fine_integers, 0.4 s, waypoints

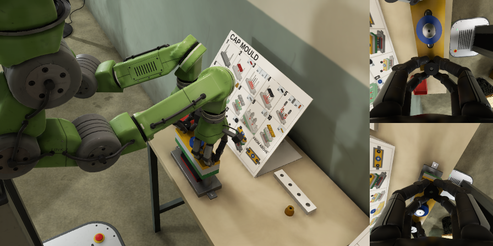R 445 -198 141, -1 0 -100, -92 -40 0, 6, tips 19 -10 146, 18 12 146, -18 10 146, -18 -11 146. L 450 -58 141, 0 0 -100, -99 11 0, 7, tips 19 11 146, 18 -12 146, -18 -10 146, -18 11 146. Base. Camera 35 -767 920, 37 63 -68, 87 -48 2
44465,-19775,14079,26249,-17202,-63,640,1895,-1046,14606,1842,1194,14583,-1842,1028,14628,-1842,-1111,14580,44951,-5763,14146,20908,-23429,-55,654,1902,1101,14576,1842,-1153,14595,-1842,-1028,14581,-1842,1071,14565,0,0,0

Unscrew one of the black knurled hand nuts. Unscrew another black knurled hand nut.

44475,-19778,14139,27587,-14948,-34,1047,1912,-1344,14626,1842,1306,14592,-1842,1126,14627,-1842,-1280,14589,44899,-5766,14166,22789,-21582,-79,1008,1901,1315,14584,1842,-1389,14618,-1842,-1273,14604,-1842,1172,14573,2,-1,-2
